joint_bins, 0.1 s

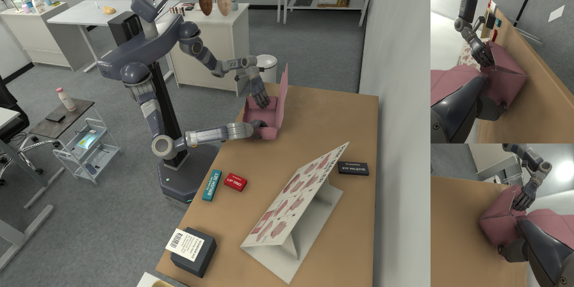R joints 34 64 -74 69 103 -62 -101, 581 -51 809, 46 28 -84, -38 92 10, 11, tips 15 47 122, 21 74 125, 5 73 124, -13 71 121, -28 86 110. L joints 70 38 -72 107 63 -67 -68, 505 191 813, 53 4 -85, -24 97 -11, 15, tips 15 -46 121, 21 -77 125, 4 -76 124, -12 -74 122, -28 -77 109. Torso joints 468. Base. Camera 906 -851 1694, -41 55 -72, 87 48 -13

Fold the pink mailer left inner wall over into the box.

128 128 128 128 128 128 127 0 128 128 128 128 128 128 128 128 128 128 128 128 128 128 128 128 128 128 128 128 128 128 0 128 128 128 128 128 128 128 129 128 128 129 128 128 128 128 128 128 128 128
